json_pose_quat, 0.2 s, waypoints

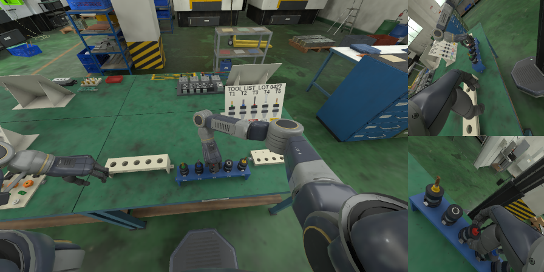R 430 -85 143, 0 0 -100, -97 -26 0, 35, tips 15 22 124, 23 72 125, 6 71 125, -10 41 65, -21 40 58. L 341 374 255, 0 0 -100, -25 97 0, 40, tips 15 -19 124, 24 -74 125, 7 -74 125, -10 -40 66, -21 -39 60. Base. Camera 110 -5 742, 64 -6 -77, -9 -100 0
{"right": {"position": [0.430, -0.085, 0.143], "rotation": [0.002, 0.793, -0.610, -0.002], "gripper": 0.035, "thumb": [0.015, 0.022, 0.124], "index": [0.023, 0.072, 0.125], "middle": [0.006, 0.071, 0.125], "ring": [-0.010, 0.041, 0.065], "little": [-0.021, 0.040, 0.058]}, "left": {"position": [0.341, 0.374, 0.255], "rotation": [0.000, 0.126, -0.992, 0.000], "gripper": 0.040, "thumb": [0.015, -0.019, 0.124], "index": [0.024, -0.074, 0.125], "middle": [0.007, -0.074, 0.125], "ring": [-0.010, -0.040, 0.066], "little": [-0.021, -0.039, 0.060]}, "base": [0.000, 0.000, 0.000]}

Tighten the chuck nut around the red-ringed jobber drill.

{"right": {"position": [0.429, -0.085, 0.143], "rotation": [0.001, 0.586, -0.810, 0.002], "gripper": 0.020, "thumb": [0.018, 0.057, 0.112], "index": [0.021, 0.053, 0.120], "middle": [0.005, 0.052, 0.119], "ring": [-0.010, 0.040, 0.061], "little": [-0.020, 0.041, 0.055]}, "left": {"rotation": [-0.003, 0.126, -0.992, -0.002], "ring": [-0.010, -0.041, 0.065], "little": [-0.021, -0.039, 0.059]}}
